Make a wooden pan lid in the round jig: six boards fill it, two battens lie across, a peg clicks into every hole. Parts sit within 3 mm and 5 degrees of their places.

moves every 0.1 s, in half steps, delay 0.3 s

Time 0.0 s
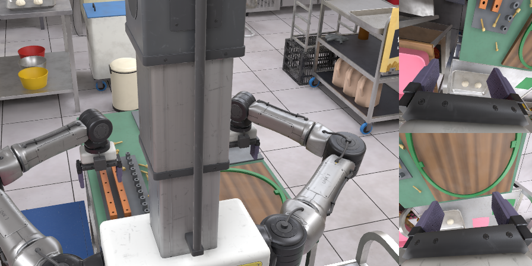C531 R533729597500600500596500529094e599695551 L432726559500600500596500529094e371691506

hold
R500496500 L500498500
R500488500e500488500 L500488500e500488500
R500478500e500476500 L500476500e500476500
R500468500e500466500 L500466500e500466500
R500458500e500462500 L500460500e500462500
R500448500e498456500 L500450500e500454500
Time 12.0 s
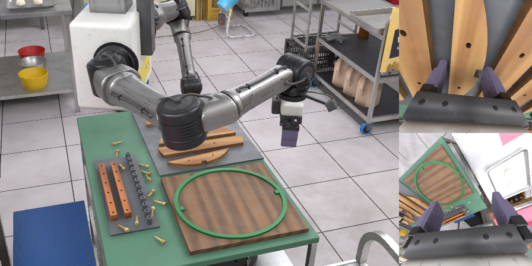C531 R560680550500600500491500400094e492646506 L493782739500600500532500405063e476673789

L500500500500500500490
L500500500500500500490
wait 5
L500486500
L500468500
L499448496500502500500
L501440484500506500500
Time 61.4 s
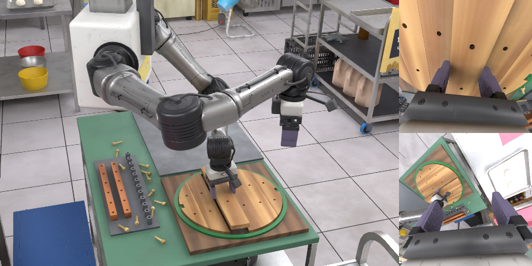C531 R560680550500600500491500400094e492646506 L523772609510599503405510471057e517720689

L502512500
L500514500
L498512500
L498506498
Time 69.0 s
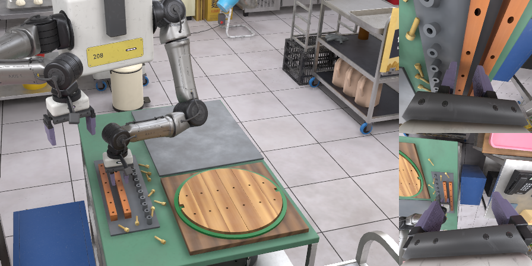C531 R420680544500600500415500447094e344646571 L434775628500600500404500471034e494736683

L498526500500500502466
L500516500
L502508500e503498495
hold
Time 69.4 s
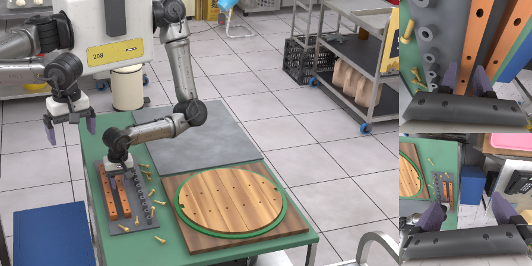C531 R420680544500600500415500447094e344646571 L434780628500600500404500471034e494737683

hold
L498500500
hold
hold
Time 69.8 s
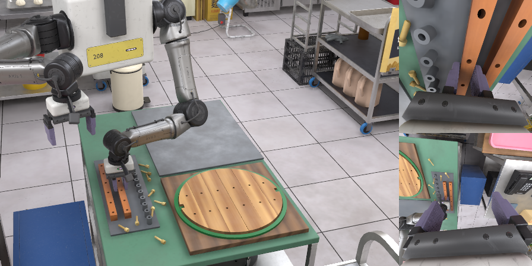C531 R420680544500600500415500447094e344646571 L434781628500600500404500471022e494737683

hold
L500488500
L500472500
L502446500
L502428500
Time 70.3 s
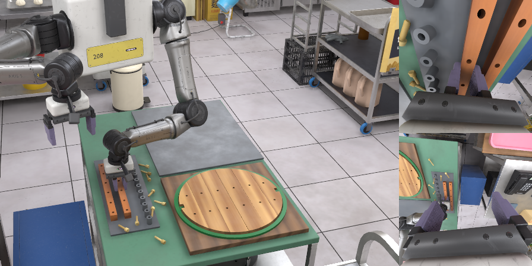C531 R420680544500600500415500447094e344646571 L434781628500600500404500471021e494737683

L514434498500506500500
L533452494500516498500
L568476492502532498500
L597492487502546500500
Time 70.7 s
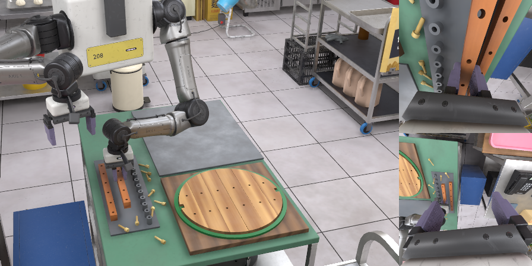C531 R420680544500600500415500447094e344646571 L434769628499600500404499472021e495736682

L619498485500556500500e607452508
L627500484500560500500e610444511
L629500484500560500500
L627500486500560500500
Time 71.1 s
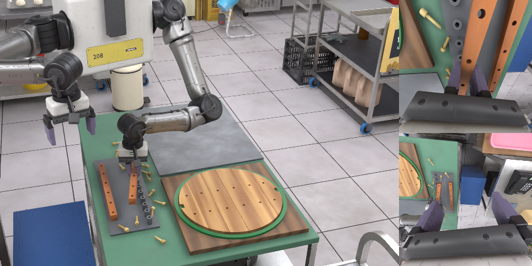C531 R420680544500600500415500447094e344646571 L451765626500600500400500499021e507731680

L627500486500560500500
L627502486500562500500
L629500484500562500500
L627500484500560500500
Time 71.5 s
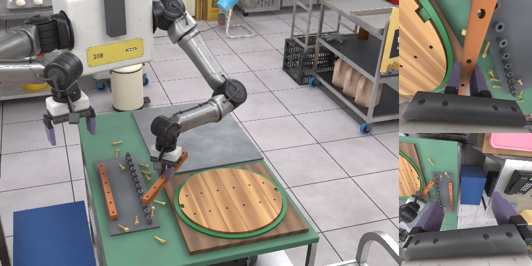C531 R420680544500600500415500447094e344646571 L478765622500600500410500543021e529718684

L627500484500560500500
L624502487500560498500
L605506488500552498500
L580512490500540500500
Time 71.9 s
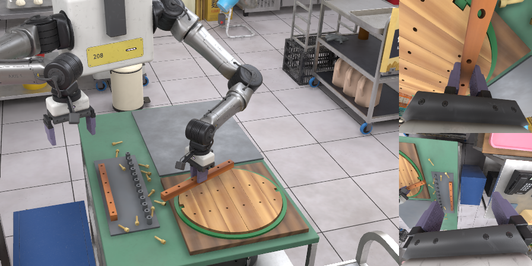C531 R420680544500600500415500447094e344646571 L506765619499600500438499579021e543707689

L546520494500522500500
L518526499500510500500
L502520500
hold
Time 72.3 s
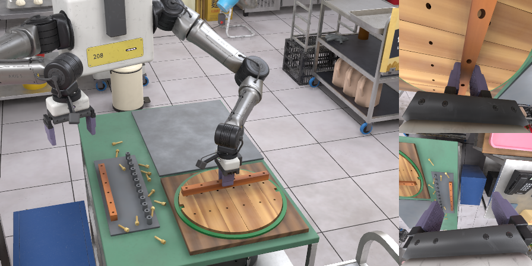C531 R420680544500600500415500447094e344646571 L527767617500600501469499595021e549700692

hold
L500500500
hold
hold
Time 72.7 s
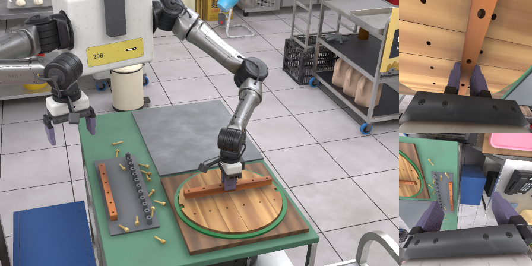C531 R420680544500600500415500447094e344646571 L528770617500600500471499596021e548701692

L497500507
L495502515
L494506523
L493510528
L494508523
L496506515
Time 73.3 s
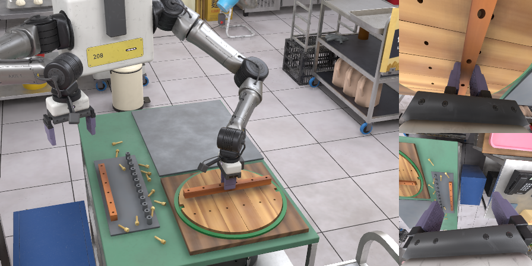C531 R420680544500600500415500447094e344646571 L527771618500600500471499596021e549701693

L497504505
L498508500
L500510500
L500508500
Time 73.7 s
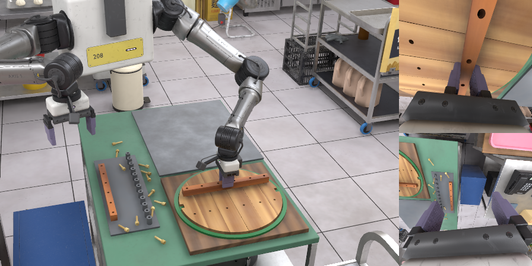C531 R420680544500600500415500447094e344646571 L526772623500600500471499596021e550702697

hold
hold
L500502500500500500510
L500502500500500500509
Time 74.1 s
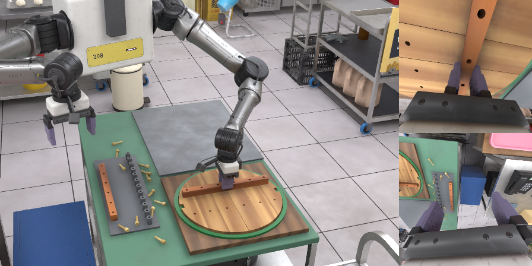C531 R420680544500600500415500447094e344646571 L526774623500600501471499596021e549702697

hold
hold
L500496500
L498476500500502500500
L492460499500504500504
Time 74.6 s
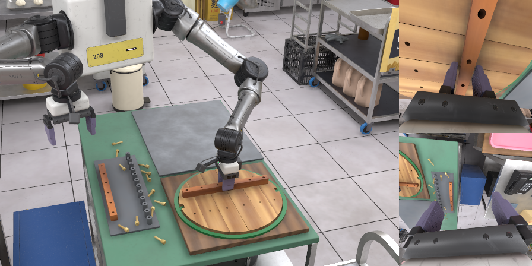C531 R420680544500600500415500447094e344646571 L526774623500600500471500596031e549702697

L467466500500514500500e507484491
L437484501500528500500
L403498501500542500500
L381502502500552500500
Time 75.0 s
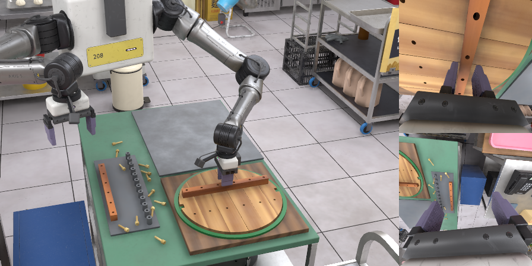C531 R420680544500600500415500447094e344646571 L524769623500600500473500596030e550701697

L372504502500556500500
L372504502500556500500
L370504502500556502500
L370504500500556502500
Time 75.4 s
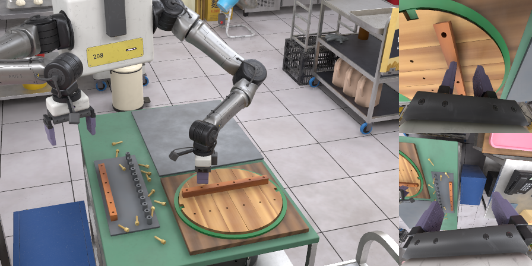C531 R420680544500600500415500447094e344646571 L503768623500600500507500600034e547702691

L372504500500556500500
L372504502500556500500
L372506502500554500500
L372506502500554500500
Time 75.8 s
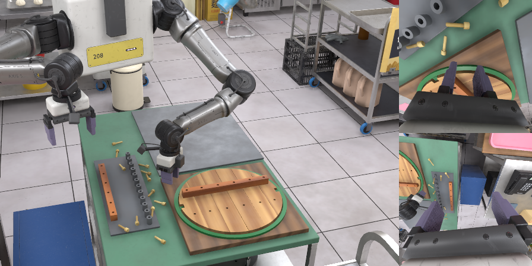C531 R420680544500600500415500447094e344646571 L475769624500600500547500588034e537707678

L370504502500556502500
L374504501500556502500
L389508501500550500500
L409514502500538500500
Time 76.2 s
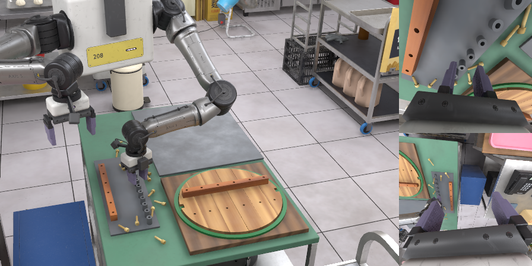C531 R420680544500600500415500447094e344646571 L447770624500600500579500561034e520710664

L443520502500524500500
L474522502500512500500
L494514501
hold
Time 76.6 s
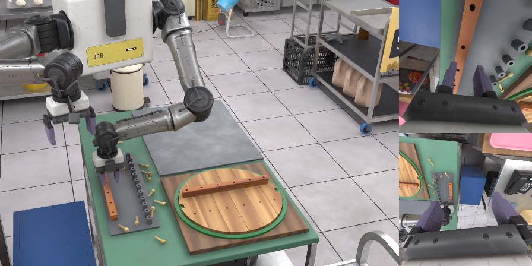C531 R420680544500600500415500447094e344646571 L424773624500600500595499532034e501711653

hold
L502512500
L502522500
L500528500
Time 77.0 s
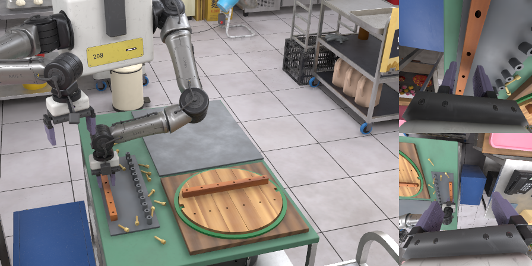C531 R420680544500600500415500447094e344646571 L423775624501600500596499529034e497712653

L500524500498500502466
L500516500
L500508500
hold
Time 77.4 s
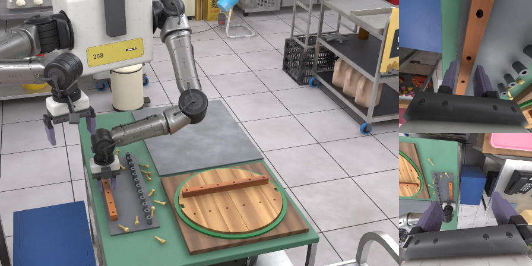C531 R420680544500600500415500447094e344646571 L423780624500600500596500529034e496714654

hold
hold
hold
L500488500
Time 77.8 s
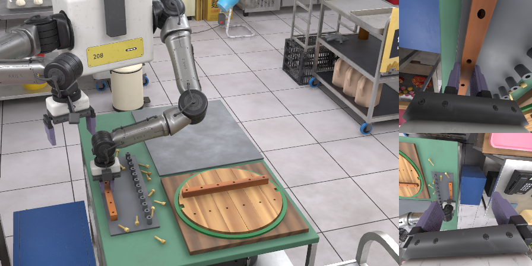C531 R420680544500600500415500447094e344646571 L423781624500600500596500529021e496715654

L500472500
L500448498
L504430497500498500500
L515434495500494500500
L533452492502486500500
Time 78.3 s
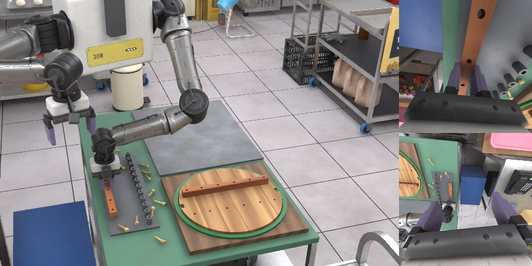C531 R420680544500600500415500447094e344646571 L423777624499600500596501529021e497714654

L564476483502474500500
L595492473500462500500
L616498468500454500500
L622500467500452500500
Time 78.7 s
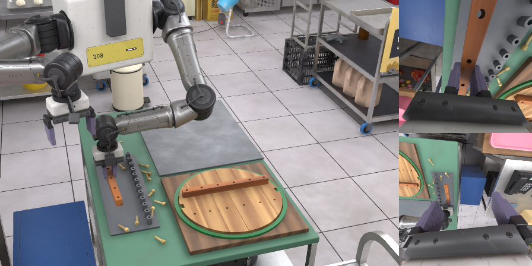C531 R420680544500600500415500447094e344646571 L428765623499600500593501536021e503709652

L624502464500450498500
L624502464500450498500
L624500464500450500500
L624500466500452500500
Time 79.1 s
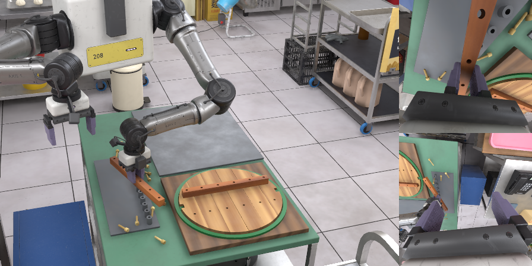C531 R420680544500600500415500447094e344646571 L453765616499600500576501565021e519707659

L624500466500452500500e546480531
L624500464500450500500
L624500464500450498500
L622500467500450498500
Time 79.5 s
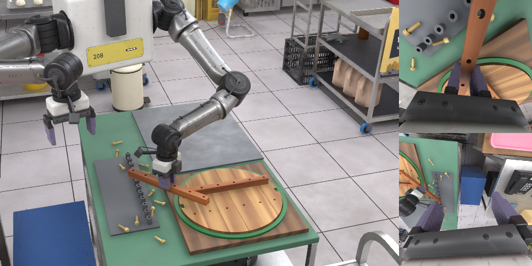C531 R420680544500600500415500447094e344646571 L480765608500600500546500589021e531704668

L624500466500450500500
L624500464500452500500
L618502465498454498500
L606504469498458498500
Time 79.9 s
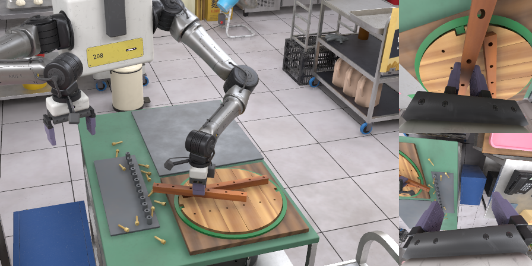C531 R420680544500600500415500447094e344646571 L507765601500600500510500600021e538701673

L577512478500468498500
L546522486500480500500
L517524493
L504518497
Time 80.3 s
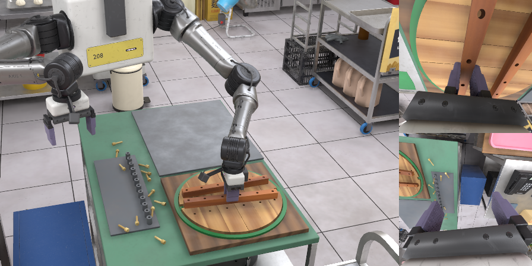C531 R420680544500600500415500447094e344646571 L531766594500600500477500597021e539699673

L500508498500500498500
hold
L498500500
hold
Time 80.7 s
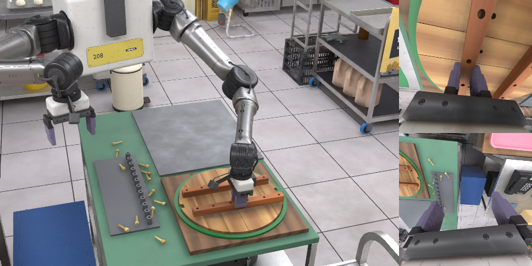C531 R420680544500600500415500447094e344646571 L535770593500600500471500596021e537700671

L500500502
L499502506
L496504513
L492506524
L491508530
